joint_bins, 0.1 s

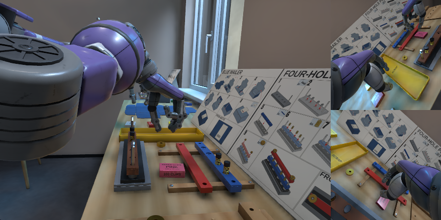R joints 99 26 -67 111 38 -93 63, 544 -14 106, 0 0 -100, 99 13 0, 21, tips 15 29 124, 24 65 125, 6 65 125, -10 41 66. L joints 102 76 -67 122 75 -60 21, 495 247 133, 0 0 -100, -89 45 0, 36, tips 15 -21 124, 24 -72 125, 6 -72 125, -10 -40 66. Torso joints 326. Base. Camera 448 -521 247, 18 97 -19, 98 -18 4

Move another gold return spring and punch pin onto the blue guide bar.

127 123 125 138 125 118 138 56 128 128 128 128 128 128 128 128 128 128 128 128 128 128 128 128 128 128 128 95 128 128 128 128 128 128 128 128 128 128 128 128 128 128 128 128
